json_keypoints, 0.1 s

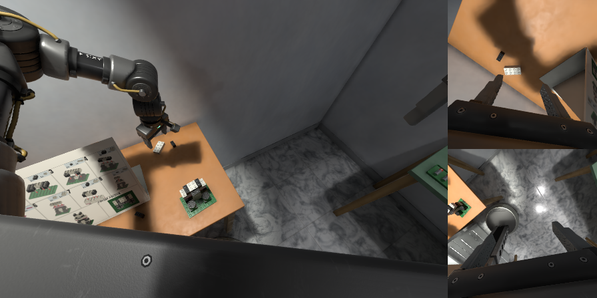R 371 -350 522, 0 0 -100, 18 -98 0, 110. L 515 317 175, 10 22 -97, -91 42 0, 73. Camera 120 8 738, 55 6 -83, 10 -99 0
{"right": {"points": [370.2, -349.7, 642.0, 359.1, -285.7, 522.0, 382.2, -413.7, 522.1]}, "left": {"points": [503.1, 290.8, 291.3, 472.4, 336.0, 174.9, 556.8, 297.2, 174.6]}}

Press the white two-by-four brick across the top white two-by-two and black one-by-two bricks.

{"right": {"points": [370.2, -350.5, 641.3, 359.1, -286.4, 521.3, 382.0, -414.4, 521.3]}, "left": {"points": [541.5, 324.1, 262.1, 506.2, 366.3, 145.7, 594.5, 337.4, 145.6]}}
